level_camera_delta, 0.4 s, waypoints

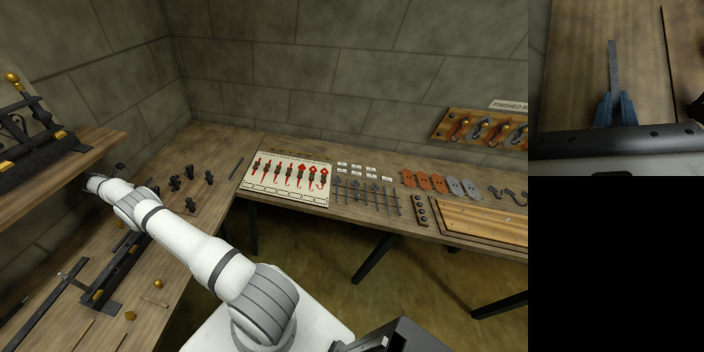R -601 744 664, 15 81 56, 97 -1 -24, 11. Base. Camera 774, 0 70 72, 100 0 0

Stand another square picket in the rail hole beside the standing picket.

R542457407482449514489 B500500500
